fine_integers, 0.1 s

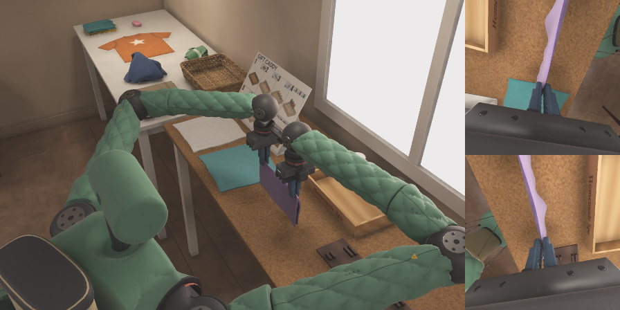R 606 -112 154, 0 0 -100, 92 -40 0, 6. L 683 62 154, 0 0 -100, -92 40 0, 6. Base. Camera -282 -662 1057, 60 54 -59, 65 -76 -4
60598,-11193,15434,-26264,-17184,-26,590,68288,6158,15386,-17180,26263,22,598,0,0,0

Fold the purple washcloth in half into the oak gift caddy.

60585,-11206,15393,-26276,-17175,8,736,68297,6185,15381,-17167,26261,25,740,4,2,-1
